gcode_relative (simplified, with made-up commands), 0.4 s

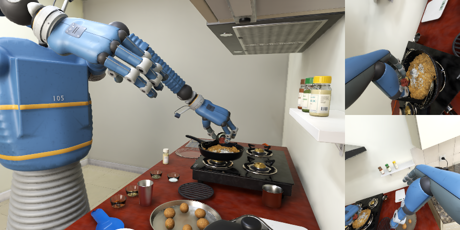R 774 -120 512, 9 77 -63, 99 -13 -2, 154, tips 26 -17 196, 37 167 199, 7 168 200, -22 168 194. L 778 525 225, 2 61 -79, -100 2 -1, 52, tips 27 -35 198, 42 -109 199, 10 -116 200, -19 -69 90. Camera 1216 -584 486, -56 82 -13, 83 56 2

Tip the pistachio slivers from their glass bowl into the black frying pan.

T1 G91 G1 X-0.1 Y0.8 Z0.1
T2 G91 G1 X0.2 Y-3.9 Z-1.7 A5.9 B0.2 C-1.2 S37.5
